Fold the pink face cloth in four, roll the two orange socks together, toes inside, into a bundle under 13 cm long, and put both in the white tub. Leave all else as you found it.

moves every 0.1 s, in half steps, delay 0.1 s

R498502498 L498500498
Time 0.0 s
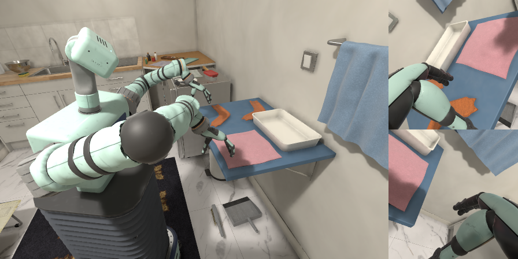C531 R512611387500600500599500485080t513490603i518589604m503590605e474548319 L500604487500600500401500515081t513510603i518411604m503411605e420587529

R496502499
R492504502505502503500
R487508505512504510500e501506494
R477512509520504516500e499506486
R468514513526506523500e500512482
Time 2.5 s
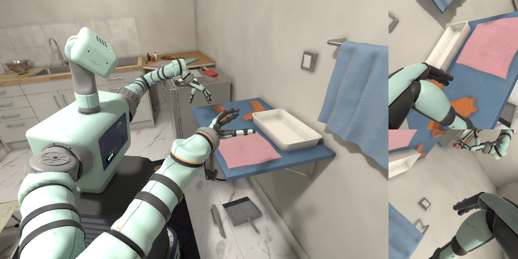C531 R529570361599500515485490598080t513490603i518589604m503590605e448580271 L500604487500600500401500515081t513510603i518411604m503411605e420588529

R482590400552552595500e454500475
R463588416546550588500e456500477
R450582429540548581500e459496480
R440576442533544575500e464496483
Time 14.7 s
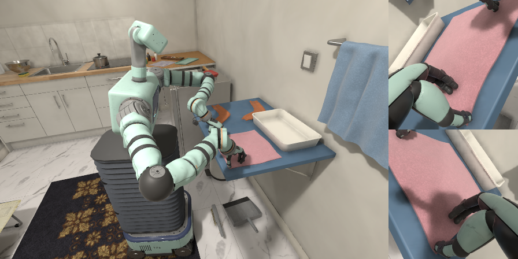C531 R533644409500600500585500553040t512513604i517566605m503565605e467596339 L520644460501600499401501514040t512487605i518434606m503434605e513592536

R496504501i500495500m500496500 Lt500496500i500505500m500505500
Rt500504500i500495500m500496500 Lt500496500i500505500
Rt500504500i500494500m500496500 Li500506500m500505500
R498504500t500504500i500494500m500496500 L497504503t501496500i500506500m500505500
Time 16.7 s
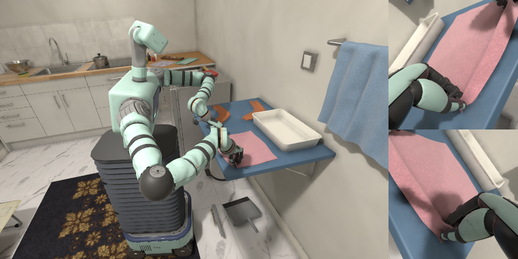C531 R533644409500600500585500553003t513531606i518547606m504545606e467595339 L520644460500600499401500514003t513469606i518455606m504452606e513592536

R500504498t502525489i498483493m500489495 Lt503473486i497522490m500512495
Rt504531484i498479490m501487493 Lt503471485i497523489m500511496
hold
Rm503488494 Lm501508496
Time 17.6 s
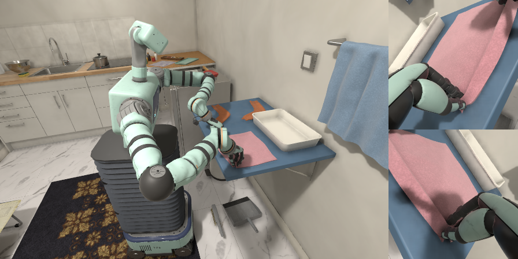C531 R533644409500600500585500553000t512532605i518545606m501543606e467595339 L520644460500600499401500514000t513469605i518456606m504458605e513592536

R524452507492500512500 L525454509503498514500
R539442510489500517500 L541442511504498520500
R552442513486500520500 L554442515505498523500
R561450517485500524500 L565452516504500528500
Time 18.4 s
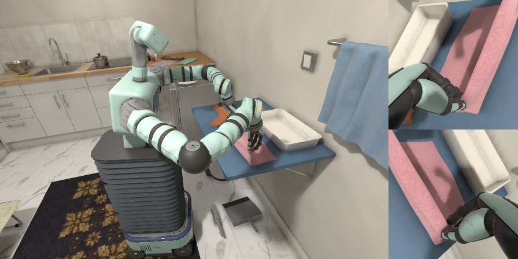C531 R553628413473595484580532550000t512532605i518545606m501542606e494588356 L540628464468595505406468512000t513469605i518457606m504458604e514581538

R555546517484500522500 L561546517504500526500
R541552511487500515500 L544550513502500520500
R526548507492500508500i498481491 L529546510501500512500
R511530504 L514528507
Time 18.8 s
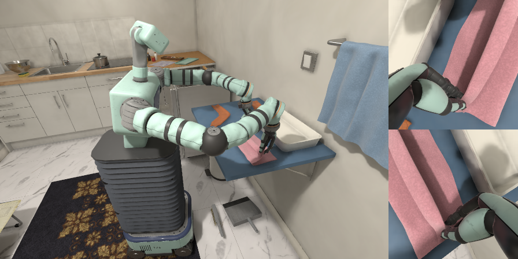C531 R565636416456586473572552546000t512532605i518544606m501542606e507590374 L553636467449586507415448511000t513469605i518457606m504458604e514587530

hold
R498504498 L497502503
Rt503531485
hold
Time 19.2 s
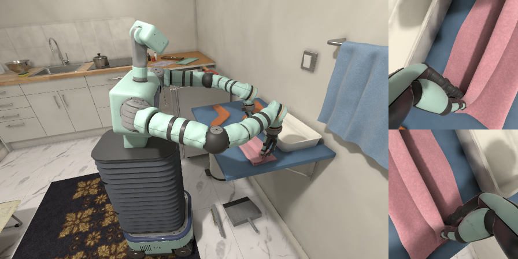C531 R566639417455585472571553546000t513532606i519544606m501542605e508591378 L555640467447585507416447510000t513469605i518457606m504458604e514589528

hold
hold
R498502498t503527488i498484493m503493496 Lt503474488i498518492m500505497
R498500498t501509495i499499498m502504499 L499498504t501491495i499502498m499493500
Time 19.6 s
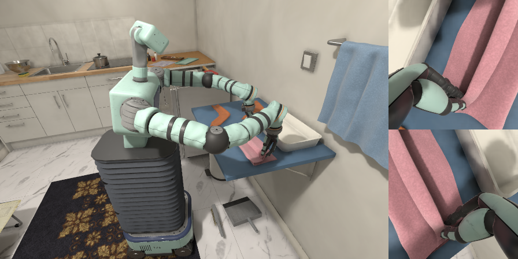C531 R567640417455585472571553546000t513532606i519544606m501542605e508591378 L555640467447585507416447510000t513469605i518457606m504458604e514589528

Rt500488499i500516500m500519501 Lt500511499i500482501m499481501
R500502498t499480499i501518500m500520500 Lt500519499i500481500m499478501
Rt499476499i500522499m500518499 L498500502t500522500i500476498m500480501
R498500502t499485500i500513499m501512499 L500500502t500514500i500486498m500489500
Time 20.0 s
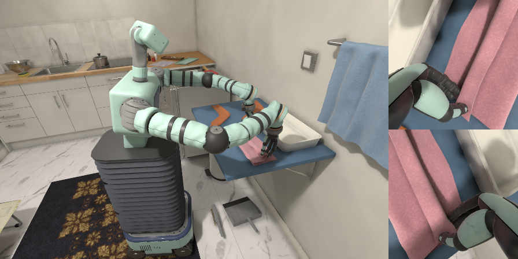C531 R567639416455585472572553545025t513521605i518559606m503559606e509591378 L556639468447585507416447510025t513480604i518443607m503440605e514589528

R498498502t500494500i500505500m501506500 L500498502t500505500i500493499
Rm500503500 Li500499500m500499500
R500498502t500501500i500499500 L500498502
R502498502 L500498502
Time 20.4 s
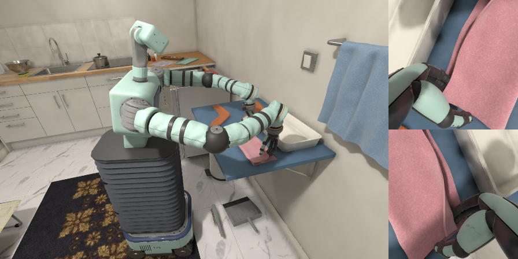C531 R567639416455585472572553545043t513511604i518567606m504567605e509591378 L556639468447585507416447510043t513489604i518433605m503433605e514589528

R502496502 L502496502
R505492503 L505492503
R513478505501500496500 L513480505499502496500
R518464506506500489500 L518464508498502490500
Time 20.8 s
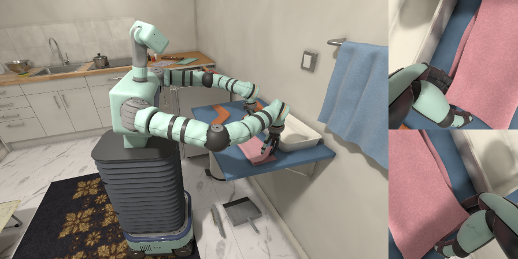C531 R569637417456585472572553546042t512512604i518567605m503567605e509590379 L558637468448585507416447511043t513488605i518433605m503433605e514588527

R507456503515498476500 L507448521496502474500
R492452500524490468500 L488440538493504461500e492482586
R484466501523472474500 L470456560490516465500
R484486503519454485500 L462478580490530475500
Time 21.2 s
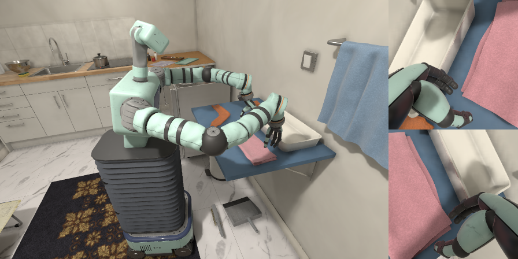C531 R571628417473594481576533556042t512512604i518567605m503567605e506589372 L559626474467594505407467516043t513488605i518433605m503433605e514584537

R488498503517444492500 L461492595492534483500
R488502503517442494500 L461494603493534487500
R484502501515444495500 L457492604491532488500
R482502502515444493500 L455490602491532488500
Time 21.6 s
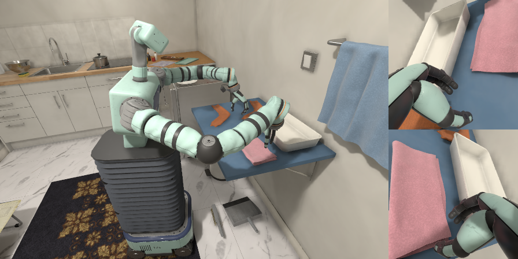C531 R569627418487598485548519586042t512512604i518567605m503567605e503593368 L551624494483598505410482540043t513488605i518433605m503433605e504587564

R482504500517444492500 L453490603493532487500
R484504500517444492500 L455492602493532487500
R487506499515444493500 L459492601493532487500
R490510500513448495500 L460494599493530487500e398488566
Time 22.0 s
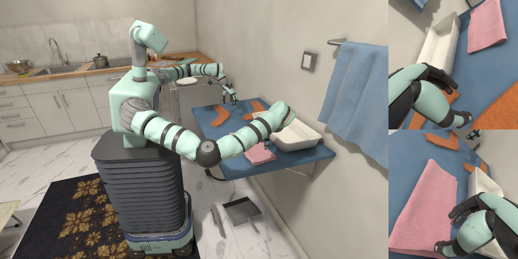C531 R566627418498600494508506600042t512512604i518567605m503567605e502597369 L542621516495600502421495562043t513488605i518433605m503433605e484588586

R490528500509468496500 L467496583494524489500
R490542500503488497500 L475496561496518493500
R491530498 L485498532499512496500
L494500510500504500500
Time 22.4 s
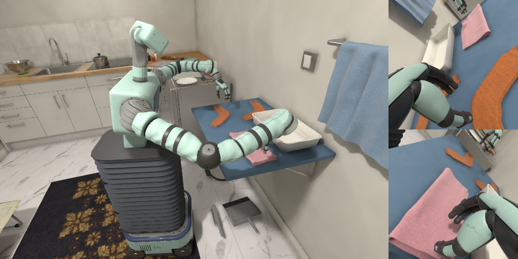C531 R564633419501600500488500599042t512512604i518567605m503567605e503602371 L536619532503600498433504574043t513488605i518433605m503433605e465584597

hold
hold
hold
hold
L496502499
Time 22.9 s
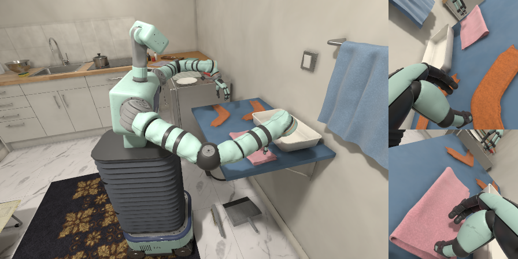C531 R564634419501600500488500599042t512512604i518567605m503567605e502602371 L536619533503600498433503574043t513488605i518433605m503433605e464583598

R497502497
L498502498
hold
hold
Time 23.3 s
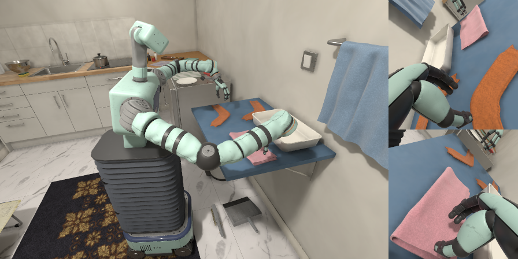C531 R564634418501600500488500599042t512512604i518567605m503567605e502602371 L536619533502600498433503574043t513488605i518433605m503433605e463583598

R501526494500496502500
R504550489500492502500
R502552491
R499540496
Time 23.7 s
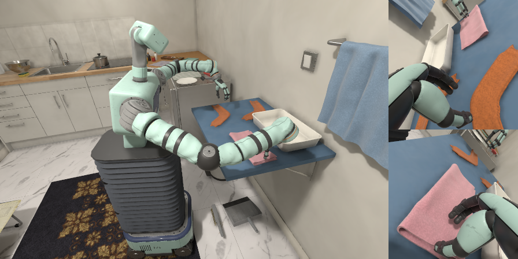C531 R565641417499600500485500599042t512512604i518567605m503567605e503604373 L536619533502600498433503574043t513488605i518433605m503433605e464583598

R498522498
hold
hold
hold
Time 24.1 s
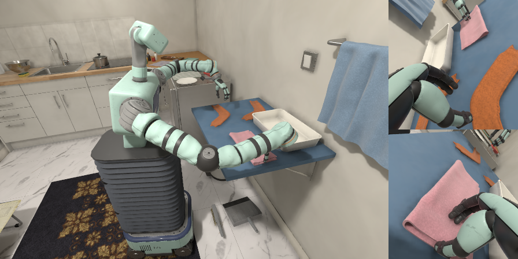C531 R565644417500600500485500599042t512512604i518566605m503567605e502607373 L535619533503600498433503574043t513488605i518433605m503433605e464583598

R498506498t500503501i500498501m500498501
Rt500505500i500495500m500496500
hold
Rt500505500i500495500m500495500
Rt500504500i500495500
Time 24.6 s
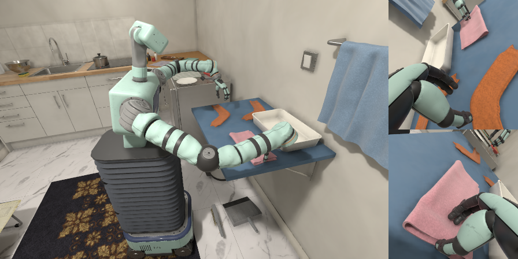C531 R565644417500600501485499599036t513515605i518564605m503564605e502607373 L535619533502600498433503574043t513488605i518433605m503433605e464583598

Rt500504500m500496501
Rt500504500i500495500m500496500
Rt500505500i500495500m500495500
Ri500495500m500495500
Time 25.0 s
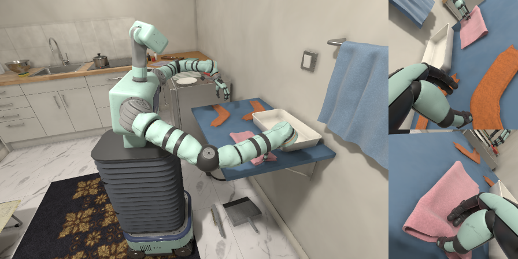C531 R565644417500600501485499599029t513519605i518561605m503561605e502607373 L536619533502600498433503574043t513488605i518433605m503433605e464583598

Rt500505500i500494500m500495500
Rt500505500i500494500m500495500
Ri500494500m500495500
R499506496t500505500i500494500m500495500
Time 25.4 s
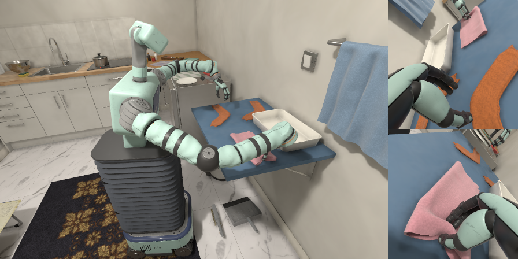C531 R565644417500600501485499599019t513524605i518556606m503556605e502607373 L536619533502600498433503574043t513488605i518433605m503433605e464583598

Rt500505500i500494500m500495501
R497506497t500505499i500493499m500495500
Rt500506499i500492499m500495500
Rt500507499i500492499m500494499
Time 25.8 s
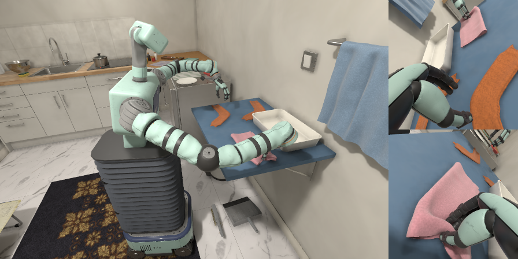C531 R565644417500600500485500599010t513528605i518551606m503551606e502607374 L536619533502600498433503574043t513488605i518433605m503433605e464583598

Rt500503500i500498500m500494500
Rt501501500i500499499m500494500
Rm500494499
Rt502510497i500492498m501497498
